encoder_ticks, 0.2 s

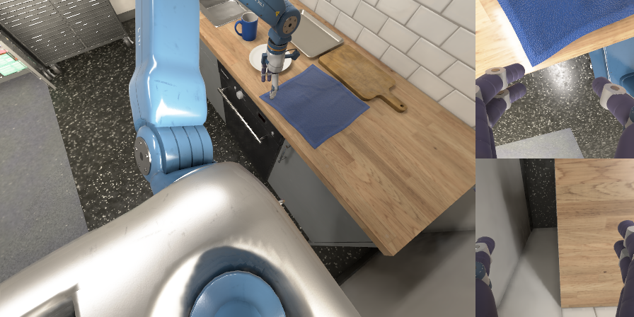R joints 131 0 66 0 -64 -90, 660 -225 1114, 0 0 -100, 0 100 0, 126, tips 0 -75 146, 12 74 147, -12 74 147. L joints 145 47 97 129 51 -106, 494 453 1010, -3 0 -100, -39 -92 1, 71, tips 0 49 146, 12 -39 147, -12 -39 147. Torso joints 815. Camera 112 51 1554, 20 35 -91, 85 -53 -2
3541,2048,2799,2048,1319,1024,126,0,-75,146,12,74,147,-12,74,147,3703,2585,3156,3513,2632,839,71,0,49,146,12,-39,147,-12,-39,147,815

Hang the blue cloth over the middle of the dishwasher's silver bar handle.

3539,2048,2796,2048,1316,1024,126,0,-75,146,12,74,147,-12,74,147,3628,2526,3089,3614,2589,677,60,0,41,146,12,-34,147,-12,-34,147,815
